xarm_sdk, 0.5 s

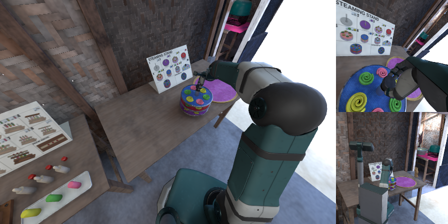R 628 256 219, -3 18 -98, 99 14 -1, 30, tips 9 23 124, 22 68 125, 5 68 124. Base. Head 24 53. Camera 7 204 708, 55 25 -80, 41 -91 0
arm.set_servo_cartesian([628.4, 255.8, 219.5, -179.6, -10.5, 98.1])
arm.set_gripper_position(263)
arm.move_thumb(8.8, 23.5, 123.7)
arm.move_index(22.0, 68.4, 125.4)
arm.move_middle(4.7, 68.1, 124.5)
base.move(0.0, 0.0, 0.0)
head.move(24.2, 52.8)

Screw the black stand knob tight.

arm.set_servo_cartesian([629.8, 251.9, 219.2, -180.1, -22.3, 84.4])
arm.set_gripper_position(129)
arm.move_thumb(23.5, 60.6, 109.7)
arm.move_index(20.5, 43.9, 116.3)
arm.move_middle(4.8, 57.8, 121.3)
